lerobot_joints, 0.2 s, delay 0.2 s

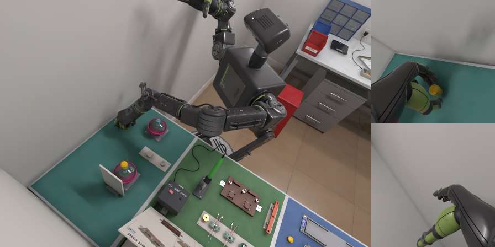R joints 10 135 52 138 -131 58 -2, 341 -98 568, 71 70 5, 62 -65 43, 96, tips 15 -12 123, 21 106 124, 4 106 125, -13 107 122, -28 104 102. L joints 102 5 -118 76 70 -55 80, 589 -35 30, -1 0 -100, -100 8 1, 36, tips 15 -21 124, 23 -72 125, 6 -72 125, -10 -40 66, -22 -39 60. Torso joints 313. Base. Camera 682 552 856, -36 -50 -79, -91 36 19
{"right_j1.pos": 10.5, "right_j2.pos": 135.4, "right_j3.pos": 51.8, "right_j4.pos": 138.1, "right_j5.pos": -130.9, "right_j6.pos": 57.8, "right_j7.pos": -1.7, "right_grip.pos": 100, "right_thumb_x.pos": 15.0, "right_thumb_y.pos": -12.1, "right_thumb_z.pos": 123.1, "right_index_x.pos": 21.1, "right_index_y.pos": 105.7, "right_index_z.pos": 124.2, "right_middle_x.pos": 4.0, "right_middle_y.pos": 106.3, "right_middle_z.pos": 125.3, "right_ring_x.pos": -12.5, "right_ring_y.pos": 106.7, "right_ring_z.pos": 121.6, "right_little_x.pos": -28.1, "right_little_y.pos": 104.4, "right_little_z.pos": 102.2, "left_j1.pos": 102.4, "left_j2.pos": 4.9, "left_j3.pos": -117.7, "left_j4.pos": 76.5, "left_j5.pos": 70.3, "left_j6.pos": -54.6, "left_j7.pos": 79.7, "left_grip.pos": 38, "left_thumb_x.pos": 15.1, "left_thumb_y.pos": -21.1, "left_thumb_z.pos": 124.2, "left_index_x.pos": 23.4, "left_index_y.pos": -72.4, "left_index_z.pos": 125.3, "left_middle_x.pos": 6.0, "left_middle_y.pos": -72.2, "left_middle_z.pos": 124.9, "left_ring_x.pos": -9.9, "left_ring_y.pos": -40.5, "left_ring_z.pos": 66.3, "left_little_x.pos": -21.5, "left_little_y.pos": -38.8, "left_little_z.pos": 59.9, "t1.pos": 312.6, "forward.pos": 0.0, "left.pos": 0.0, "turn_left.pos": 0.0}

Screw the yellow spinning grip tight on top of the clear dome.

{"right_j1.pos": 10.5, "right_j2.pos": 135.4, "right_j3.pos": 51.8, "right_j4.pos": 138.1, "right_j5.pos": -130.7, "right_j6.pos": 57.7, "right_j7.pos": -1.9, "right_grip.pos": 100, "right_thumb_x.pos": 14.9, "right_thumb_y.pos": -12.0, "right_thumb_z.pos": 123.1, "right_index_x.pos": 21.1, "right_index_y.pos": 105.6, "right_index_z.pos": 124.3, "right_middle_x.pos": 3.9, "right_middle_y.pos": 106.3, "right_middle_z.pos": 125.3, "right_ring_x.pos": -12.6, "right_ring_y.pos": 106.7, "right_ring_z.pos": 121.6, "right_little_x.pos": -28.2, "right_little_y.pos": 104.3, "right_little_z.pos": 102.2, "left_j1.pos": 102.5, "left_j2.pos": 4.9, "left_j3.pos": -117.7, "left_j4.pos": 76.5, "left_j5.pos": 70.3, "left_j6.pos": -54.6, "left_j7.pos": 79.8, "left_grip.pos": 24, "left_thumb_x.pos": 15.3, "left_thumb_y.pos": -28.5, "left_thumb_z.pos": 124.2, "left_index_x.pos": 23.4, "left_index_y.pos": -63.8, "left_index_z.pos": 125.3, "left_middle_x.pos": 6.0, "left_middle_y.pos": -65.3, "left_middle_z.pos": 124.9, "left_ring_x.pos": -9.9, "left_ring_y.pos": -40.6, "left_ring_z.pos": 66.6, "left_little_x.pos": -21.3, "left_little_y.pos": -38.7, "left_little_z.pos": 59.8, "t1.pos": 312.6, "forward.pos": 0.1, "left.pos": -0.1, "turn_left.pos": 0.0}
